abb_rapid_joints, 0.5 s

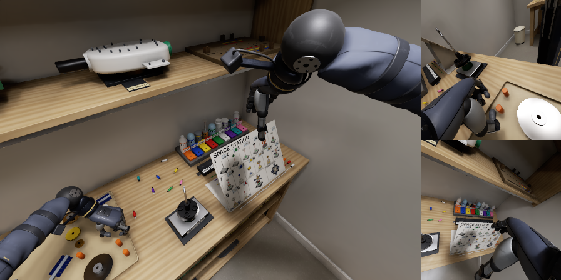R joints 106 42 -76 117 -104 97 -108, 493 -129 527, 0 0 -100, 100 0 0, 96, tips 15 -12 123, 21 106 124, 4 106 125, -13 107 122, -28 104 102. L joints 21 48 -31 70 92 -84 -85, 409 346 68, -24 -1 -97, -6 100 0, 16, tips 17 -25 106, 17 -69 107, 6 -43 75, -10 -40 67, -21 -39 60. Torso joints 875. Base. Head -2 41. Camera 135 -3 775, 76 -3 -65, -3 -100 0
T_ROB_R: MoveAbsJ [105.6,42.1,-75.7,117.2,-104.2,96.7,-107.8], vmax, fine, tool0;
T_ROB_R: g_MoveTo 96.0;
T_ROB_R: Set_thumb [14.9,-12.0,123.1];
T_ROB_R: Set_index [21.1,105.6,124.2];
T_ROB_R: Set_middle [3.9,106.3,125.3];
T_ROB_R: Set_ring [-12.5,106.7,121.6];
T_ROB_R: Set_little [-28.1,104.4,102.2];
T_ROB_L: MoveAbsJ [20.7,47.7,-31.2,70.3,92.3,-84.1,-84.9], vmax, fine, tool0;
T_ROB_L: g_MoveTo 16.1;
T_ROB_L: Set_thumb [16.8,-25.1,106.1];
T_ROB_L: Set_index [17.0,-68.9,107.5];
T_ROB_L: Set_middle [6.3,-43.4,74.6];
T_ROB_L: Set_ring [-10.0,-40.2,66.6];
T_ROB_L: Set_little [-21.4,-38.5,59.5];
Set_torso [875.2];
Set_base [0.0,0.0,0.0];
Set_head [-2.0,40.7];

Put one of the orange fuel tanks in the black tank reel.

T_ROB_L: MoveAbsJ [19.7,44.7,-32.0,64.5,90.8,-81.7,-89.8], vmax, fine, tool0;
T_ROB_L: g_MoveTo 9.9;
T_ROB_L: Set_thumb [17.8,-29.1,106.1];
T_ROB_L: Set_index [18.0,-63.9,107.5];
T_ROB_L: Set_middle [6.3,-43.4,74.8];
T_ROB_L: Set_ring [-10.1,-40.3,66.7];
T_ROB_L: Set_little [-21.1,-38.4,59.4];
Set_base [0.2,0.0,0.0];
